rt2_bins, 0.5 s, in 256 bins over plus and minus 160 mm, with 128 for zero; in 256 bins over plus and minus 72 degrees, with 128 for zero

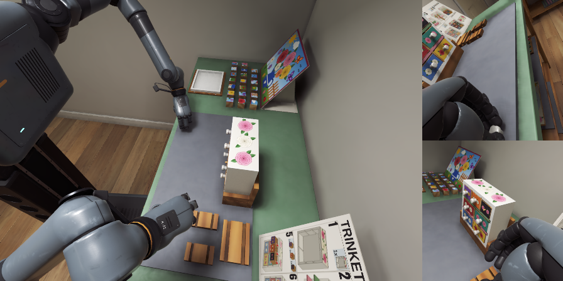R 454 -179 240, -20 37 -91, 87 49 0, 25, tips 17 26 123, 25 68 124, 6 68 124, -13 40 66. L 395 296 32, 0 0 -100, -41 91 0, 6, tips 17 -34 123, 24 -57 124, 6 -57 124, -13 -40 64. Base. Camera 547 -357 719, -1 64 -77, 100 4 2

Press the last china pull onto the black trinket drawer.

0 128 128 128 128 128 128 189 128 128 128 128 128 128 128 128 128 128 128 128 128 128 140 128 128 128 255 128 128 128 128 129 127 128 128 128 128 128 125 128 128 128
